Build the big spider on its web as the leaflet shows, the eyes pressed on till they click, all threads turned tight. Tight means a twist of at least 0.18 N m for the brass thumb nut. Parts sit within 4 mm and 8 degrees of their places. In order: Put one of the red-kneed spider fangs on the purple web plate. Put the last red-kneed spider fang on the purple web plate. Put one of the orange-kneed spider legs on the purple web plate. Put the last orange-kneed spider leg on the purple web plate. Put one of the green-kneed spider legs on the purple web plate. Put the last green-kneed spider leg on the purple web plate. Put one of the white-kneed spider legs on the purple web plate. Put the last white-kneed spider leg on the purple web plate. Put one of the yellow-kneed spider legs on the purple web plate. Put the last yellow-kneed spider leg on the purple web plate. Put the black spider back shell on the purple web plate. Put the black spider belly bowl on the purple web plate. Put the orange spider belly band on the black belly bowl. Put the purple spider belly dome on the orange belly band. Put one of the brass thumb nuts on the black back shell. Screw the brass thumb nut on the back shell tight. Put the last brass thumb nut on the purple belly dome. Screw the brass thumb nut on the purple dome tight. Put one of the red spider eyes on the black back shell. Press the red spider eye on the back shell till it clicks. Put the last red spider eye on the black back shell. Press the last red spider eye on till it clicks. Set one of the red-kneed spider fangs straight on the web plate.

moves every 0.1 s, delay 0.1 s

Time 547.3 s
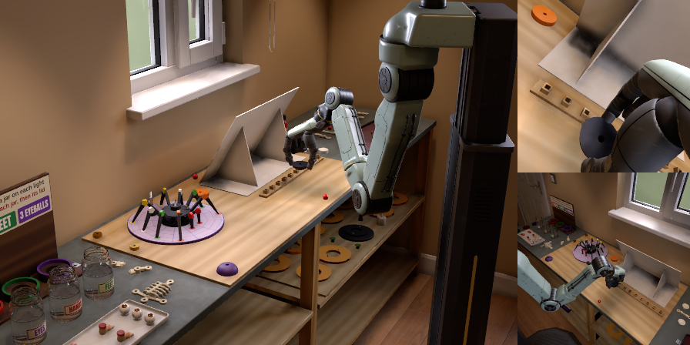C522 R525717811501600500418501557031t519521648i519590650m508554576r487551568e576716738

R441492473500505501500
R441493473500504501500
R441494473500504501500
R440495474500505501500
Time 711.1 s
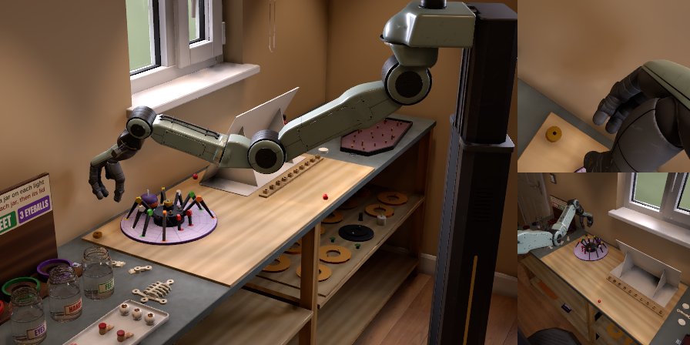C522 R387712731501600501410501544035t520529648i530583650m508583650r487549580e500669714

R480506490499480501500
R488507494499487501500
R494505497499494501500
hold
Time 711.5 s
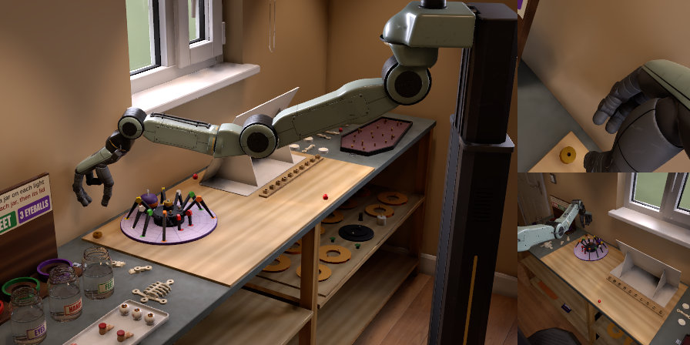C522 R381714728501600500403501523035t520529648i530583650m508583650r487549580e496661716

hold
R500501500500500501500
hold
hold
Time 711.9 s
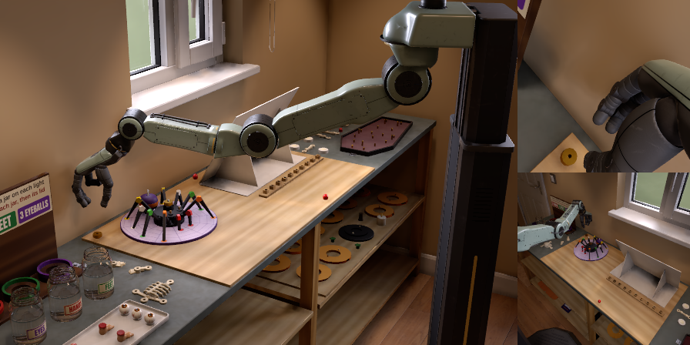C522 R381714728500600500403500523035t520529648i530583650m508583650r487549580e497662716

R500502500e500503500
R500510500e500510500
R500518500e500517500
R500524500e500520500
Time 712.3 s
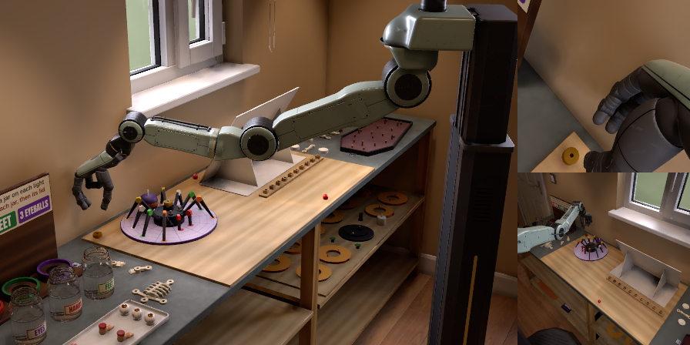C522 R381719728500600500403500523035t520529648i530583650m508583650r487549580e497666716

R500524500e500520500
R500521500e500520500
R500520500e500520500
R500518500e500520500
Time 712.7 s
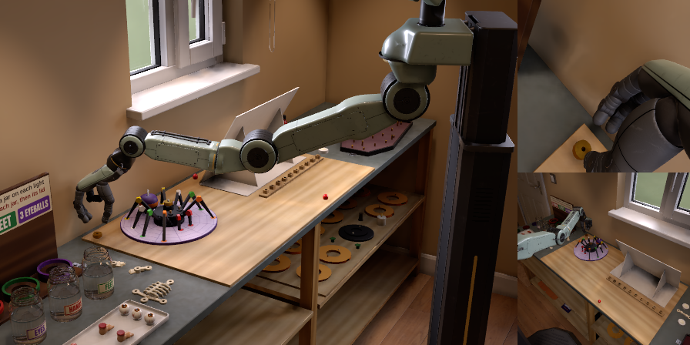C522 R381729728500600500403500523035t520529648i530583650m508583650r487549580e497675716

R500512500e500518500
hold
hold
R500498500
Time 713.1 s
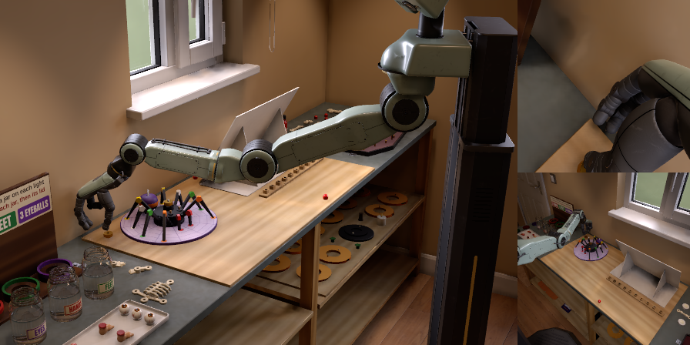C522 R381731728500600500403500523035t520529648i530583650m508583650r487549580e497679716

hold
hold
R508496502500496500500
R516492503500493500500
R519499503499492499500
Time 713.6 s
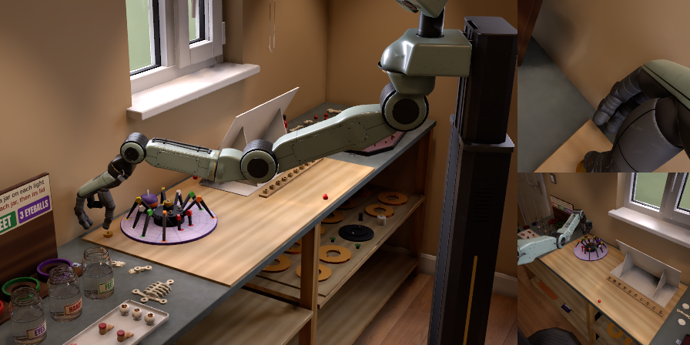C522 R383730729500600500402499520035t520529648i530583650m508583650r487549580e499685717

R516507503499492499500
R509508502
hold
hold
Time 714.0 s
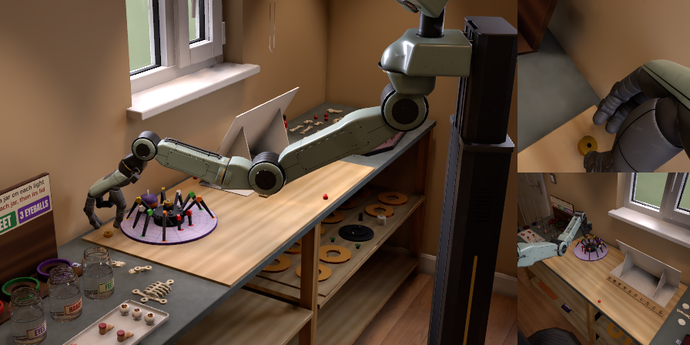C522 R388732729500600500401500511035t520529648i530583650m508583650r487549580e502690719

hold
R501506500
R501513500
R500515500
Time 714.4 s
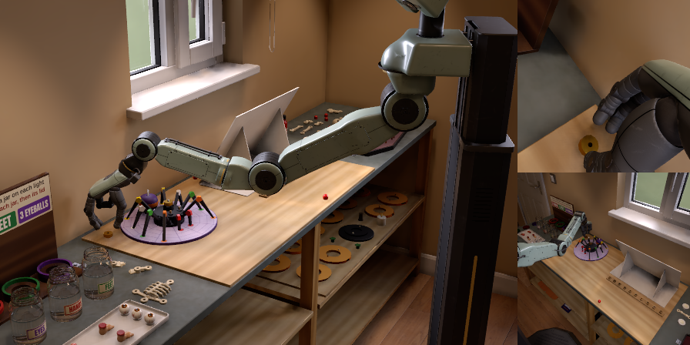C522 R388734729500600499401500511035t520529648i530583650m508583650r487549580e503690719

R499512500t500501500i500497500m500498500
R500508500t500504500i500494500m500495500
R501505500i500494500m500495500
Rt500504500i500494500m500495500
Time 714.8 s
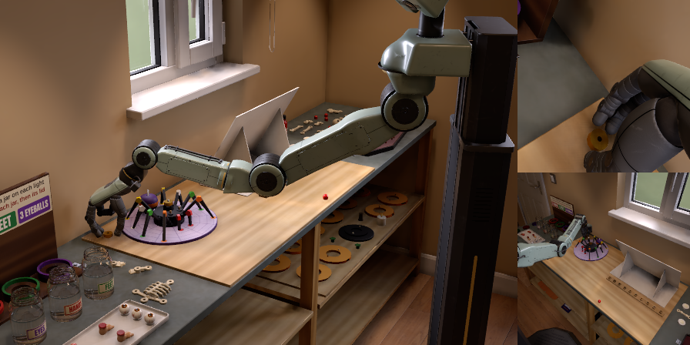C522 R388738729501600499401501511029t520531648i530579650m508580650r487549580e503691719

Rt500503500i500494500m500495500
Rt500503500i500493499m500495500
Rt500503500i500493499m500495500
Rt499500500i500498499m500499499
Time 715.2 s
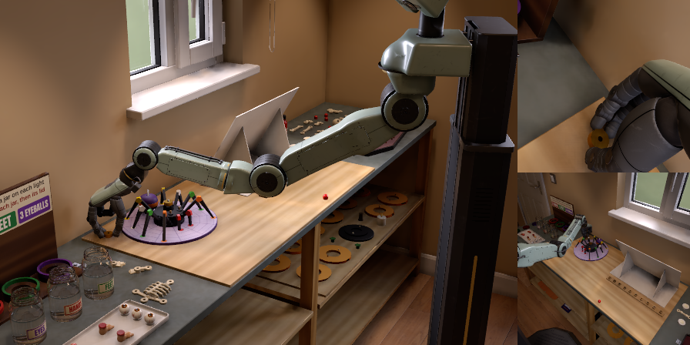C522 R388738729500600499401500511021t520534649i531573650m508574650r487549580e503691719

Rt500506499i500497499m500498499r500500499
R500499500t501512497i499495498m500496498r500500496
R500494500t502516496i499493498m500494498
R500485501m500493497r500500496
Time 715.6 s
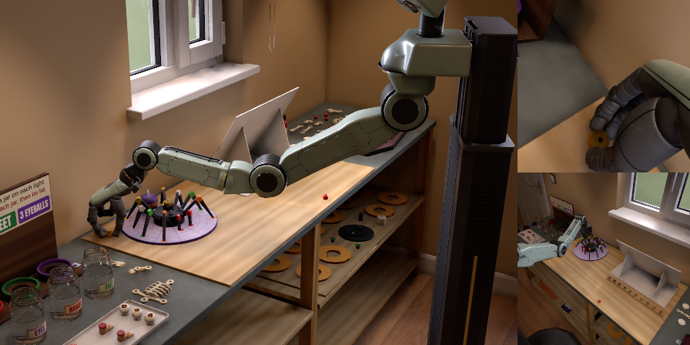C522 R389738729501600499401501511018t519536648i531572650m508574650r487549577e503691719

R502474503500501501500t502515496i498492498m499492497r500500497
R506465506t502514496r500500497
R515460512500497501500r500501497
R523459518499492502500r500501497
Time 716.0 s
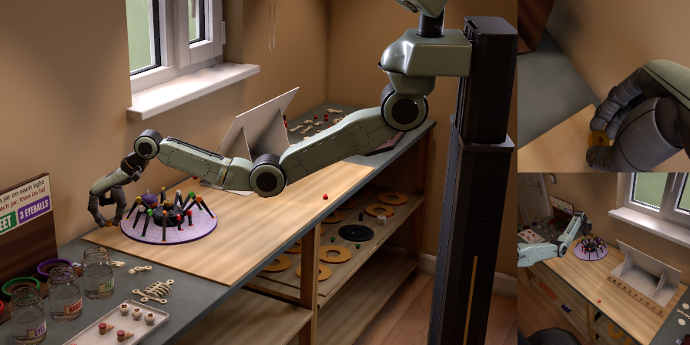C522 R390726731499600500401499512017t519536648i530572650m508573650r487549573e504692720

R532467527499484502500
R540477535499476501500i499491497r500501497
R538488541499471499500
R529495545500468498500
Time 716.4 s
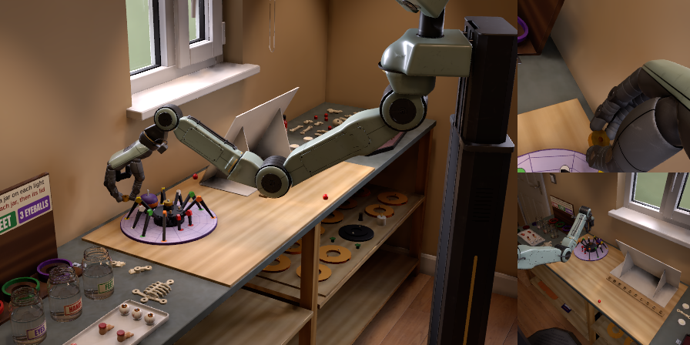C522 R407713746496600498403496478017t519536648i531572650m507573650r486550569e510696733

R519499544501470497500r500501498
R511502541501475497500
R506504534501481498500
R503507524500487499500
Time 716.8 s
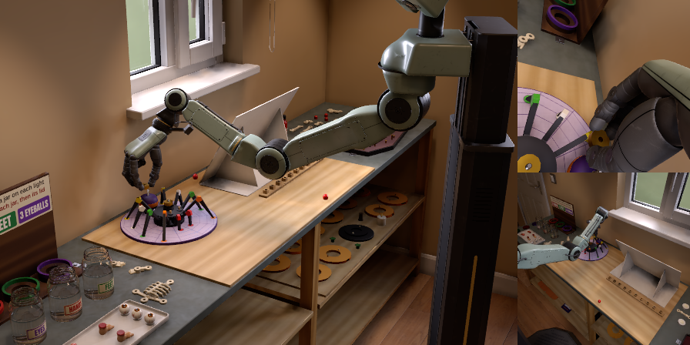C522 R413713762499600500416499445017t519536648i531571650m507573650r486551567e508683748

R501507513500493499500
R500503506
hold
hold
